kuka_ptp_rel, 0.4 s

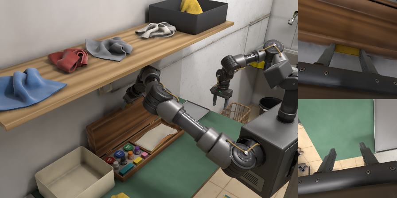R joints 122 26 -119 106 -69 24 65, 520 -216 161, 0 0 -100, 98 19 0, 60. L joints 116 21 -116 64 -66 1 -35, 764 283 242, 55 11 -83, -19 98 0, 60. Torso joints 666. Base. Camera -331 991 1060, 67 -53 -52, -62 -79 0

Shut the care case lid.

L: PTP_REL {A1 1.82, A2 4.16, A3 2.03, A4 12.68, A5 -1.83, A6 -5.98, A7 7.01}
L: GRIP(53.9)
